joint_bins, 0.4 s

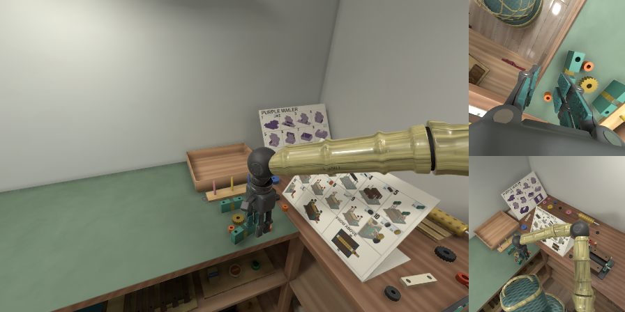R joints 116 2 71 103 114 68 -65, 564 244 93, -1 0 -100, 41 91 0, 36. Torso joints 595. Base. Camera 127 50 598, 74 48 -47, 55 -84 0

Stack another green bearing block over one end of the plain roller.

121 111 132 108 127 133 113 82 128 128 128 128
